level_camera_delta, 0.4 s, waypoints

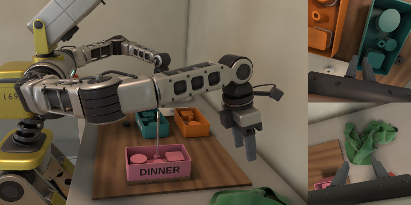R 230 326 581, 25 97 4, 15 0 -99, 56. L 36 422 1152, -1 100 0, -97 -1 -24, 15. Base. Camera 1310, 1 34 94, 100 -2 0

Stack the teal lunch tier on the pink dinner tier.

R500500500 L500565500500500499500 B500500500
